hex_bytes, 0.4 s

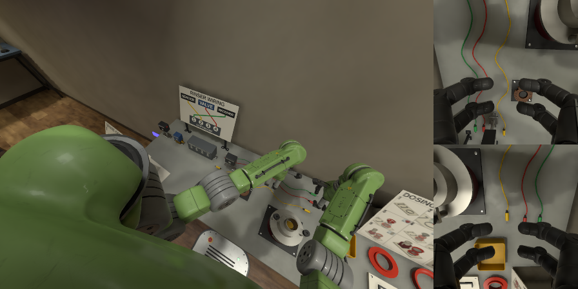R 479 693 198, 0 100 0, 49 0 87, 32, tips 18 -24 131, 18 24 131, -18 24 131, -18 -23 130. L 282 694 299, 2 100 1, -50 1 -87, 31, tips 18 24 130, 18 -24 130, -18 -23 130, -18 23 131. Base. Camera 872, 0 80 60, 100 0 0

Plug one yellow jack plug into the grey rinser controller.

7DA80C811807804800C008008008008008008008008008008008008008277F38097F97FB800C0780080080080080080080080080080080080080A7F77FF
